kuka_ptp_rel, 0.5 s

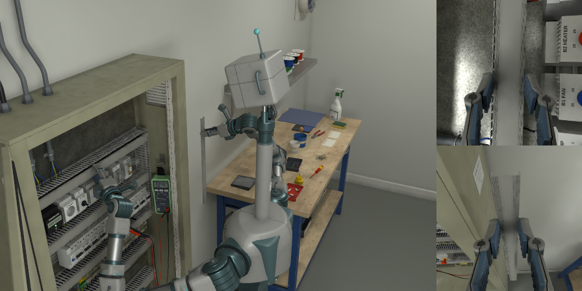R joints 92 71 -26 130 76 -100 47, 394 -346 633, 93 0 -37, 0 -100 0, 23. L joints 64 35 -26 118 -143 54 -66, 578 137 629, 86 -48 17, 19 1 -98, 39. Torso joints 521. Base. Camera -484 1200 1427, 42 -80 -43, -89 -47 -1

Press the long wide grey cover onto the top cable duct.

R: PTP_REL {A1 0.07, A2 -0.18, A3 -0.12, A4 -0.03, A5 -0.13, A6 -0.09, A7 0.03}
R: GRIP(0.0)
L: PTP_REL {A1 -0.14, A2 0.82, A3 0.36, A4 -0.71, A5 1.22, A6 -0.96, A7 -0.78}
L: GRIP(29.9)
